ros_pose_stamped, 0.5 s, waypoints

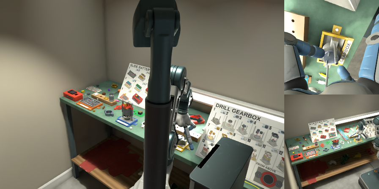R 217 -476 49, 0 0 -100, 51 86 0, 46, tips 0 -33 128, 123 0 139, 0 32 127, -123 0 139. Base. Camera -285 495 791, 57 -71 -41, -78 -63 1
pose: {position: {x: 0.2168, y: -0.4757, z: 0.0489}, orientation: {x: 0.263, y: 0.965, z: -0.002, w: 0.001}}
gripper: {position: 0.0459}
thumb: {thumb_x: 0.0000, thumb_y: -0.0326, thumb_z: 0.1282}
index: {index_x: 0.1232, index_y: 0.0000, index_z: 0.1389}
middle: {middle_x: 0.0000, middle_y: 0.0323, middle_z: 0.1275}
ring: {ring_x: -0.1233, ring_y: 0.0000, ring_z: 0.1388}
base: {forward: 0.0000, left: 0.0000, turn_left: 0.000}

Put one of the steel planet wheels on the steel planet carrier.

pose: {position: {x: 0.2166, y: -0.4755, z: 0.1209}, orientation: {x: 0.263, y: 0.965, z: -0.002, w: 0.001}}
gripper: {position: 0.0462}
thumb: {thumb_x: 0.0000, thumb_y: -0.0316, thumb_z: 0.1284}
index: {index_x: 0.1240, index_y: 0.0000, index_z: 0.1381}
middle: {middle_x: 0.0000, middle_y: 0.0324, middle_z: 0.1274}
ring: {ring_x: -0.1232, ring_y: 0.0000, ring_z: 0.1386}
